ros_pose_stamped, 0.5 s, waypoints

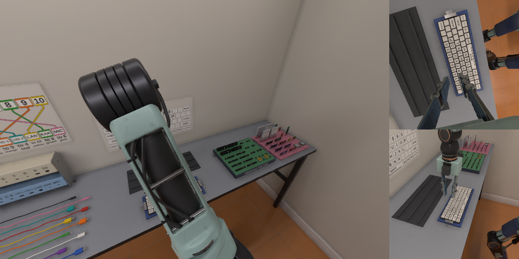R 464 -49 101, 0 0 -100, -99 16 0, 30. Camera -7 84 716, 68 -47 -56, -57 -82 0
pose: {position: {x: 0.4641, y: -0.0488, z: 0.1006}, orientation: {x: 0.647, y: -0.763, z: -0.001, w: 0.002}}
gripper: {position: 0.0303}

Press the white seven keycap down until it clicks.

pose: {position: {x: 0.4546, y: -0.1030, z: 0.0611}, orientation: {x: 0.647, y: -0.762, z: 0.000, w: 0.006}}
